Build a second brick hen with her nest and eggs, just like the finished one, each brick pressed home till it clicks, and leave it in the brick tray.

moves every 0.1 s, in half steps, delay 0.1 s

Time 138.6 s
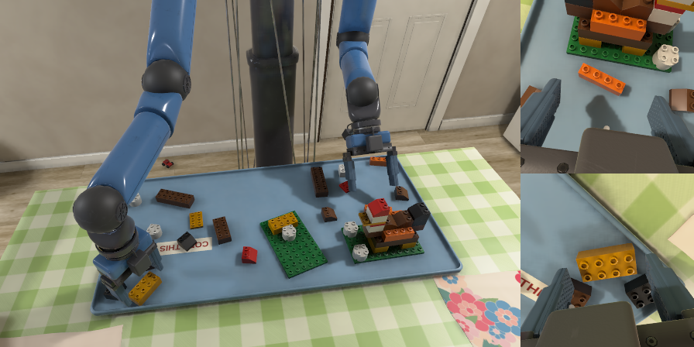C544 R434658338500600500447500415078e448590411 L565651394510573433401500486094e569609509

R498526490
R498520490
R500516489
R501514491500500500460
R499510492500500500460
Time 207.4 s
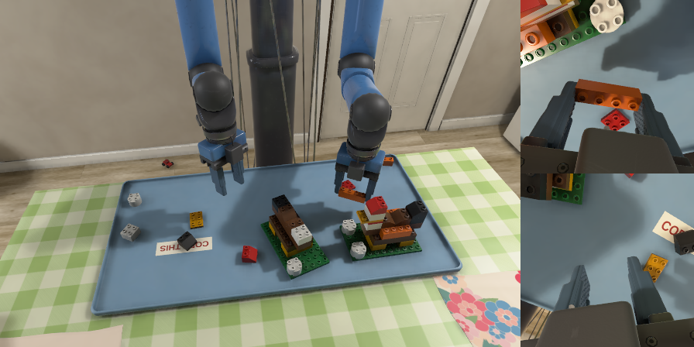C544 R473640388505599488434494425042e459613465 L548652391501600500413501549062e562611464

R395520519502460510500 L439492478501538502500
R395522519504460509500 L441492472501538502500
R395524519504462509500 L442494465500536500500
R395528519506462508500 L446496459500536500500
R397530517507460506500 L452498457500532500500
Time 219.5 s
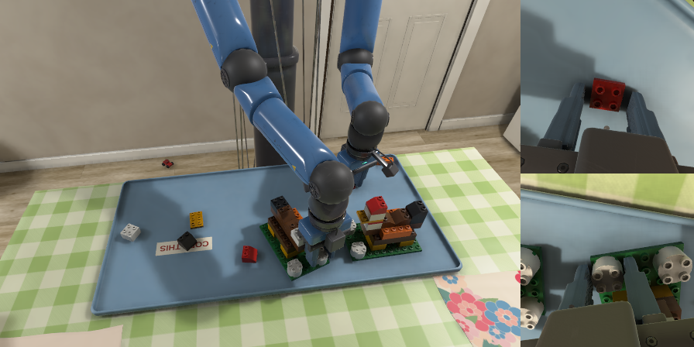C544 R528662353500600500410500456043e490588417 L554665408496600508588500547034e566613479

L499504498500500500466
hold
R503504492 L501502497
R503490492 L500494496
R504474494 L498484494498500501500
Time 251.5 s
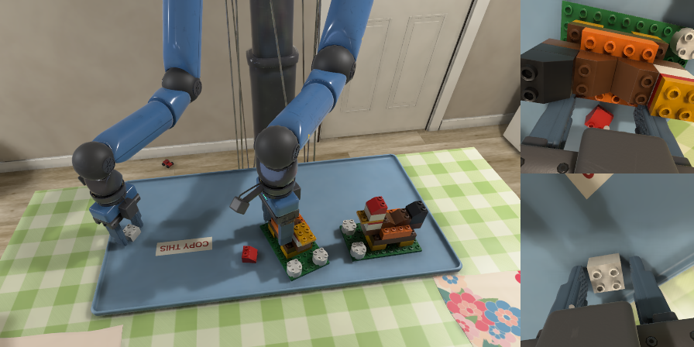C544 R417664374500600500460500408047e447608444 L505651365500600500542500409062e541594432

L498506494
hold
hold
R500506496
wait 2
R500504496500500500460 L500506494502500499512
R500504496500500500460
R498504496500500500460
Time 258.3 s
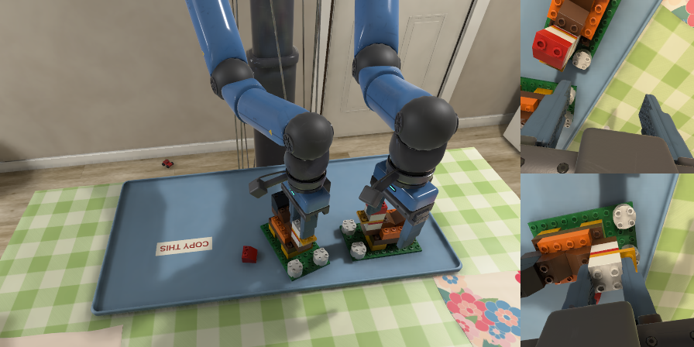C544 R517640357501600499541499409033e482596424 L556629348500600500542500409074e562590421

hold
hold
R502502495
R502490495
R500476494
R484468493497508497500
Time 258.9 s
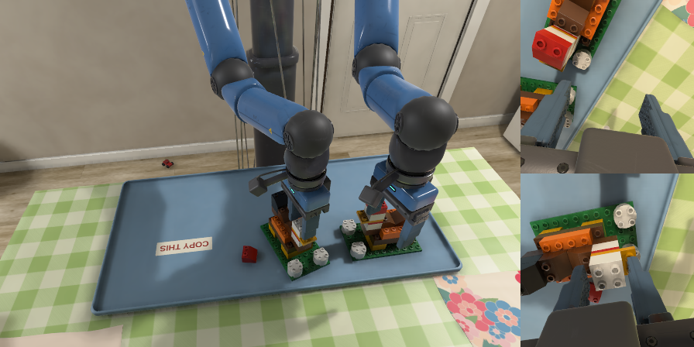C544 R517637357501600499541499409042e482596424 L555629348500600500542500409074e562590421

R465470495495520493500
R445498497497532493500
R429528497501540493504
R427550496505542491500
R431560496508540492500
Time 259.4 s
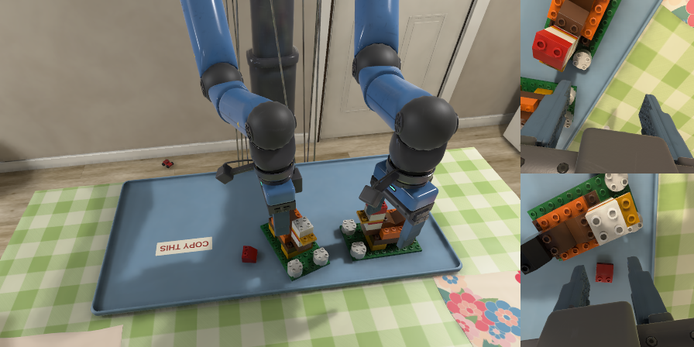C544 R501638357507600497511496401042e473601428 L555628348500600500542500409074e562590421

R442566496507532495500
R455564495503526497500
R468560496501518497500
R481552495502512499500
R492542497502506499500
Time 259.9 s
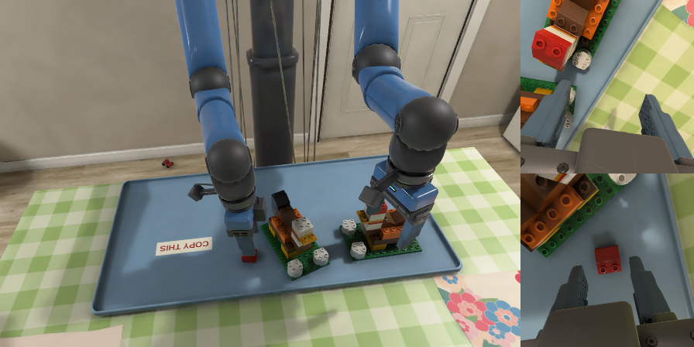C544 R489653357510599499488500401046e467603431 L556629348500600500542500409074e562590421

R497532497500502500500
hold
R500508494
hold
hold
R502518495500496500500
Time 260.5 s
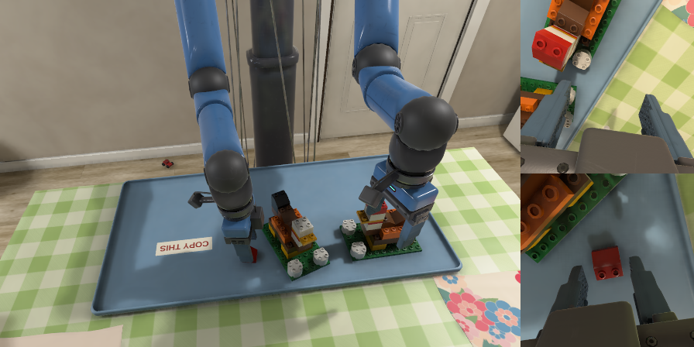C544 R489657357510599499488500401046e467604432 L555629348500600500542500409074e562590421

R502530495500494500500
R502530495500496500500
R502524495
R500518496
R500514496500500500460
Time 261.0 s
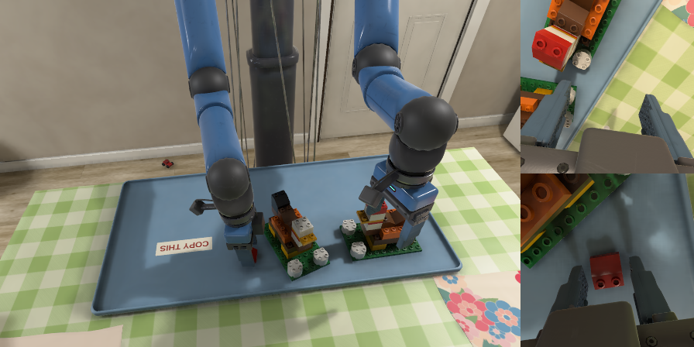C544 R489662357510599499491500400046e467604432 L555629348500600500542500409074e562590421

R500508496500500500460
R500506496500500500460
hold
hold
R502504495500500500465
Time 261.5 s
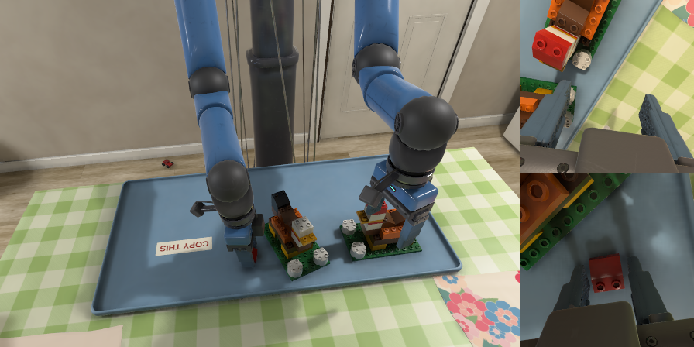C544 R489663357510599499491500400031e467604432 L555629348500600500542500409074e562590421

hold
hold
R500504496
R500490496
R502470495502502499500
R511448495502510499500
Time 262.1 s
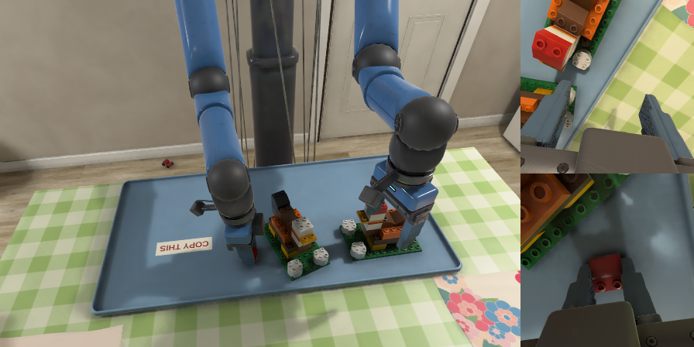C544 R489661357510599499490500400030e467604432 L555629348500600500542500409074e562590421

R520430496501520502500
R531422496501532502500
R543424495501542502500
R550434495500550500500
R552444496500554500500
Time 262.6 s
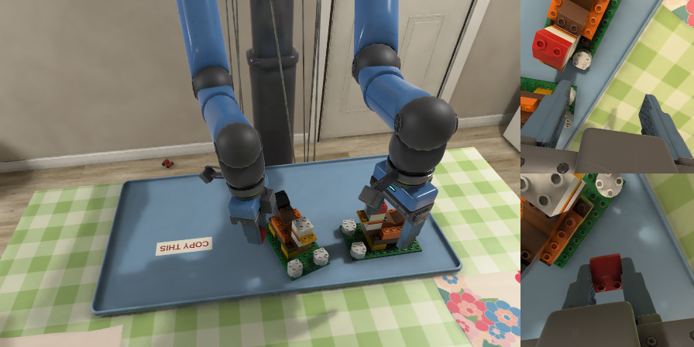C544 R497640357509600496462499407030e472602429 L555629348500600500542500409074e562590421

R554454495499558498500
R558462493499560498500
R554476495499556498500
R550488495499550498500
R542504496499542498500
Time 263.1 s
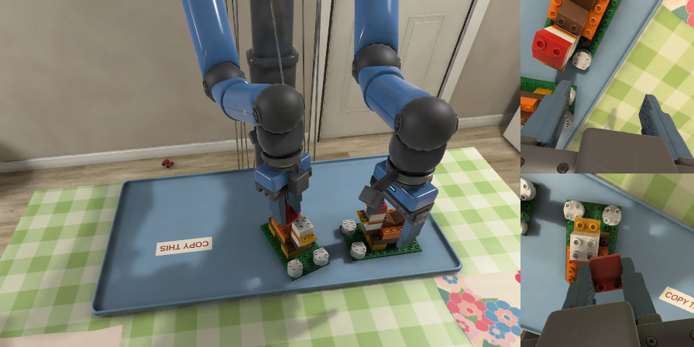C544 R512628357506599491420499440030e479599427 L555629348500600500542500409074e562590421

R531516496502532499500
R517524495502518499500
R507526495
R502520495500502500500
hold
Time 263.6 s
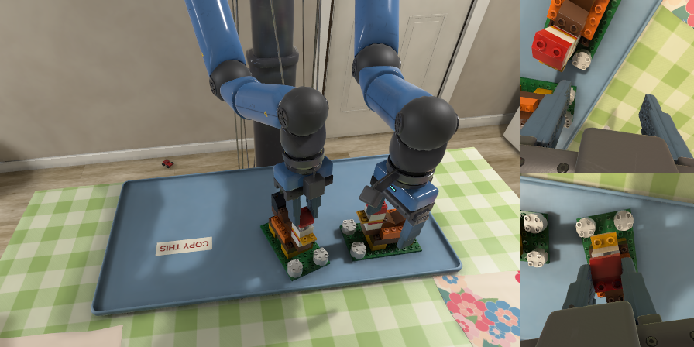C544 R517632357504599490409500458030e481598427 L556629348500600500542500409074e562590421

hold
hold
hold
R502504499
R501504502
R500506500
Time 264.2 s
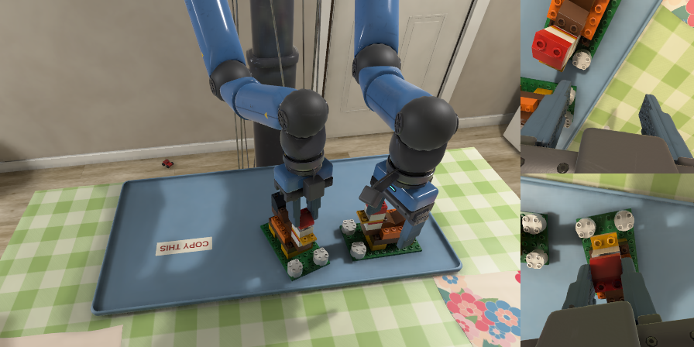C544 R517632357504599490409500458030e481599428 L556629348500600500542500409074e562590421

R500508496
R502512495
R504512494
R502512495
R500514496
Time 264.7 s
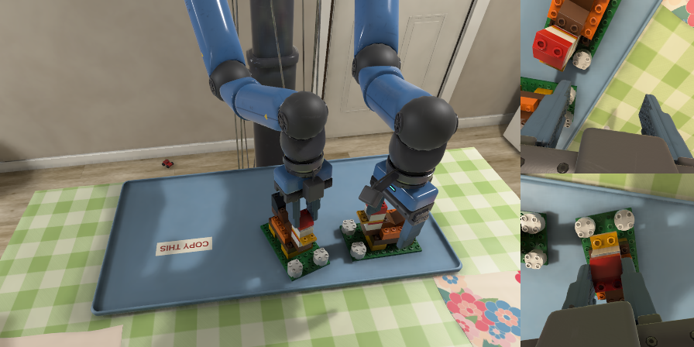C544 R517633357504599490409500458030e481599428 L555628348500600500542500409074e562590421

R500522496
R501530497503498501500
R501532497
R500532496
R500522496
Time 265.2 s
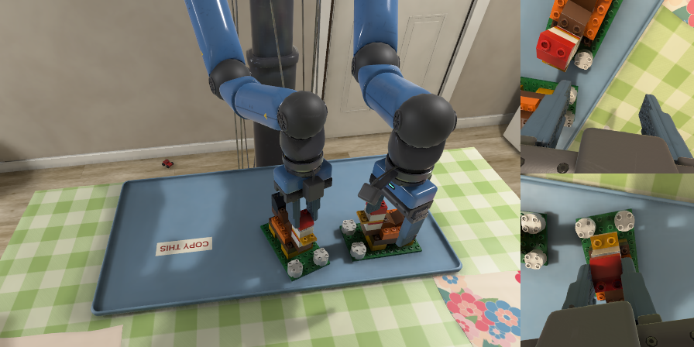C544 R517633357505599489410500457030e481598427 L555628348500600499542499409074e562590421

R500514496
R500512496
hold
hold
R501504497
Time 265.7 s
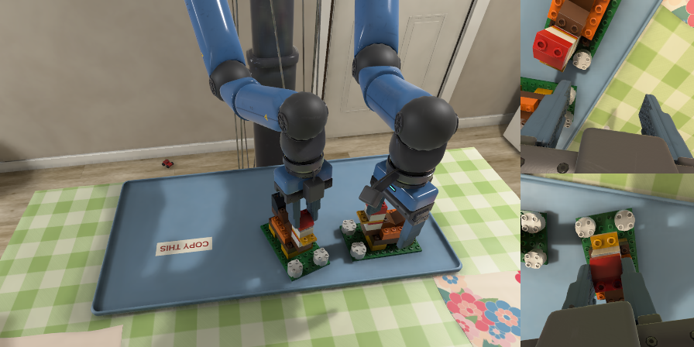C544 R517633357504599490410500457030e481599427 L556628348500600500542500409074e562590421

R501500497
R501502493500502500500
R503504492502502499500
R502506495
R500508496
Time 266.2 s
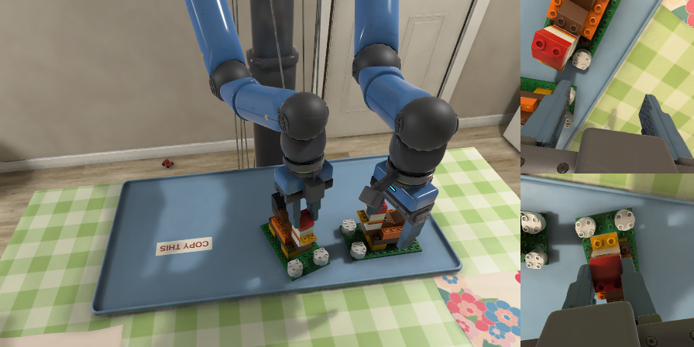C544 R518633357504600491409500458030e481598427 L556629348500600500542500409074e562590421

R500510496
R502510495
R502512495
R500516496
R501526497
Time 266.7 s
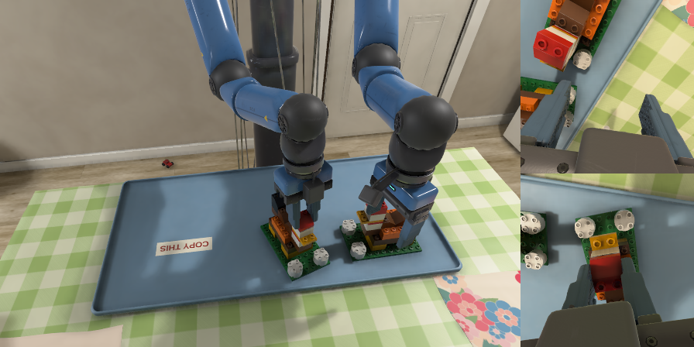C544 R517634357504599491409500458030e481598427 L555628348500600500542500409074e562590421

R501534497
R501530497
R500528496
R500518496
R500508496
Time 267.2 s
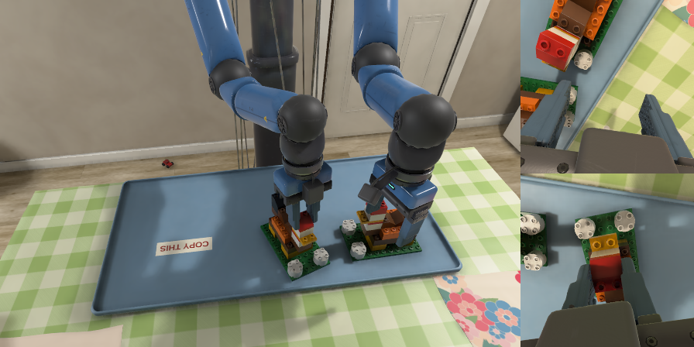C544 R517635357505599490409500458030e481598427 L555628348500600500542499409074e562590421

R503506497
hold
R501506497
hold
hold
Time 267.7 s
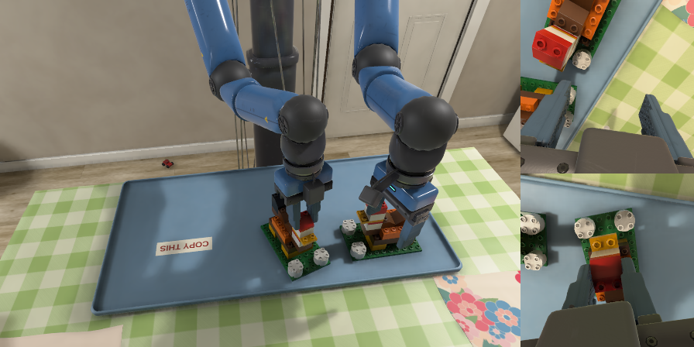C544 R517634357504599491409500458030e481598427 L556628348500600500542500409074e562590421

R500506496500500500513
hold
hold
R502506495
R502500495
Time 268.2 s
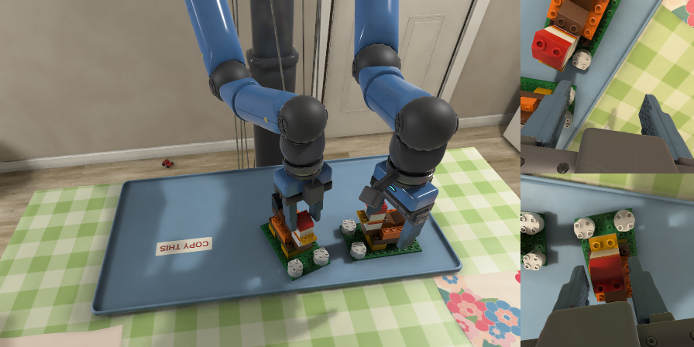C544 R517635357504599491409500458043e481599427 L555629348500600500542500409074e562590421

R502484495
R494470496497500499500
R466466497490500498500
R433472495488500496500
R402496497
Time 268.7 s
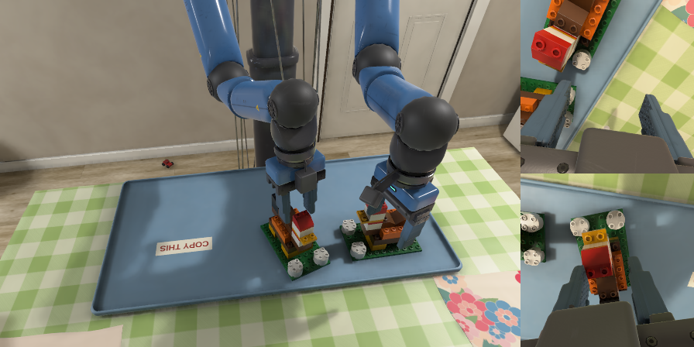C544 R510627357506599485409499458043e477601430 L556629348500600500542500409074e562590421

R382520497503500501540
R377536497507500506540
R384544496508500508540
R394552496509502507540
R412554495511502506540
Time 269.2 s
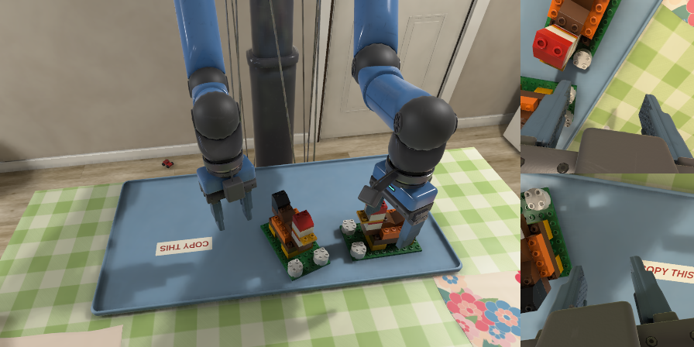C544 R477635357503599490409498459062e465605434 L555629348500600500542500409074e562590421

R436552496513500505532
R455546497514500503500
R474538495510500502500
R490530496505500502500
R498518496
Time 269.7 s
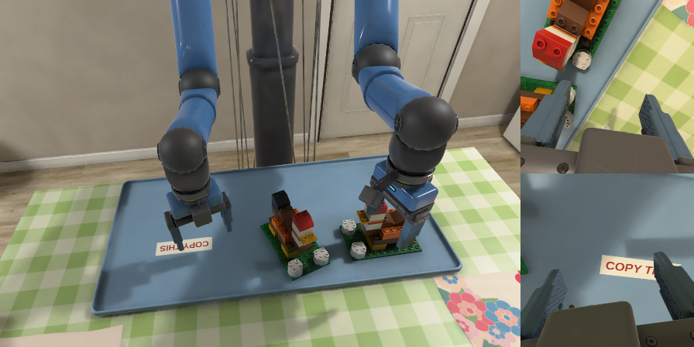C544 R466646357500600500409500458094e461604432 L555629348500600500542500409074e562590421

R500508496
hold
hold
R500504496 L499488492493500499500
L500472494484500498520
L502464506477500497500
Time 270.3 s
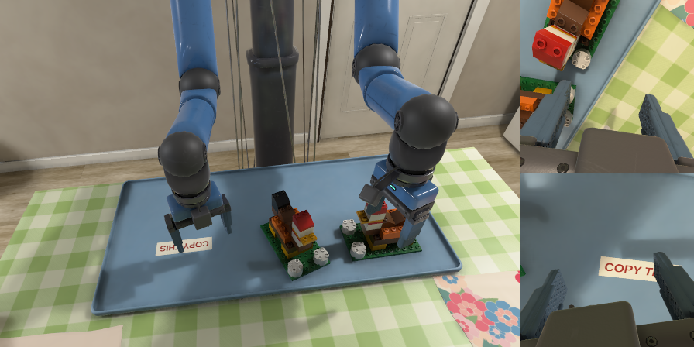C544 R466647357500600500409500459094e461604432 L555626347501600496542496409074e561592423

L504458520472500496500
L505466548472500496500
L506478573474500495500
L510490587477500497500
L515500593481500497500
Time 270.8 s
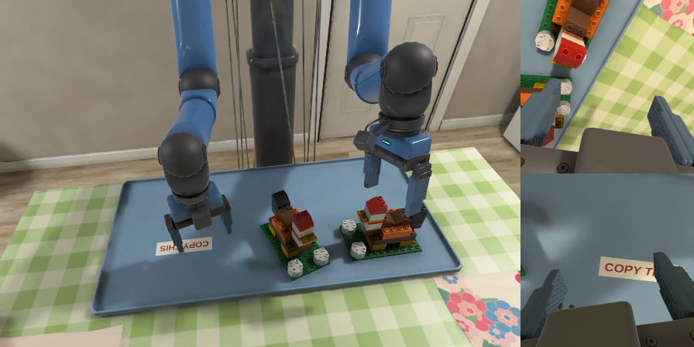C544 R466647357500600500409500459094e461604432 L557616361504595470542471414094e562605445

L516510595488500496500
L514516596493500499500
L513520590497500499500
L511520578499500498500
L508516557500500500500
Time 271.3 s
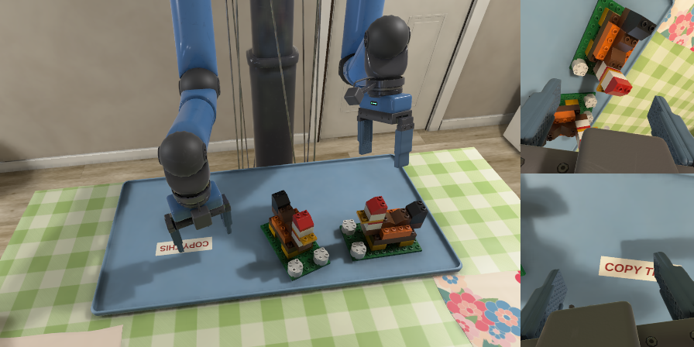C544 R466647357500600500409500459094e461604431 L560618387506592461541462417094e565613473

L504512535
L502510514
hold
hold
hold
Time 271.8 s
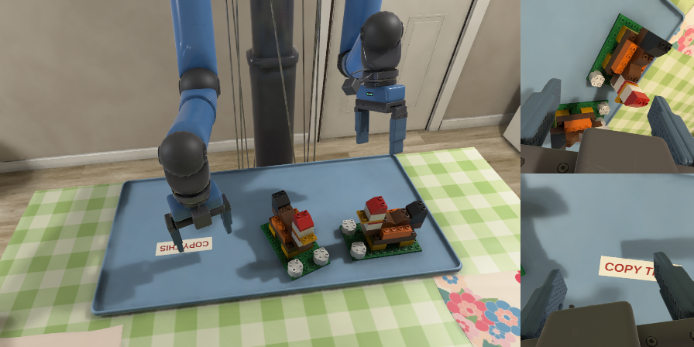C544 R466647357500600500409500459094e461604432 L561620395506592461541462417094e566613479

hold
hold
L500504500
L500504500
hold
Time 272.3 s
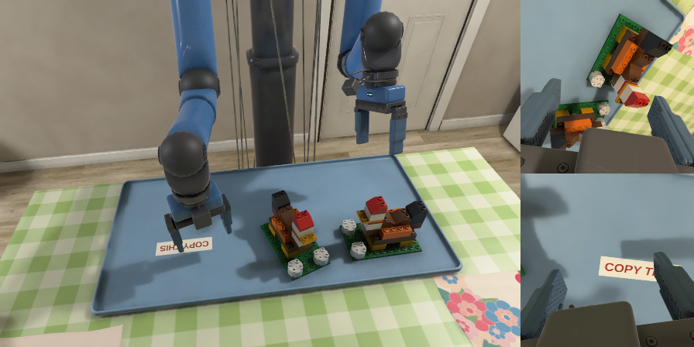C544 R466647357500600500409500459094e461604432 L561620395506592461541462417094e566613479

hold
hold
hold
L499502498
hold
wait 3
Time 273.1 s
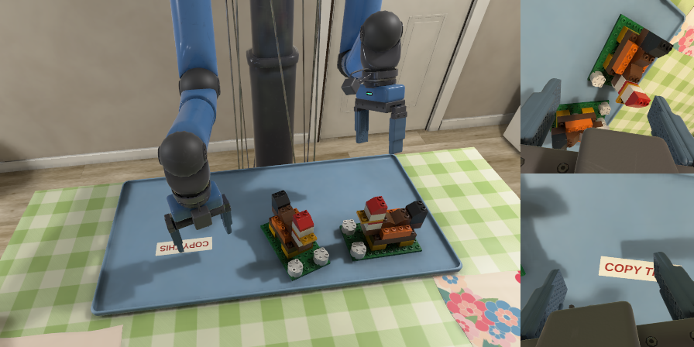C544 R466647357500600500409500459094e461604432 L561620395506592461541462417094e566613479

hold
hold
hold
hold
hold
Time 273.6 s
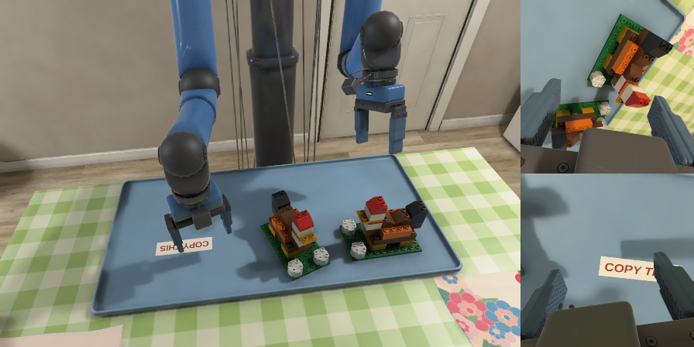C544 R466647357500600500409500459094e461604432 L561620395506592461541462417094e566613479

done
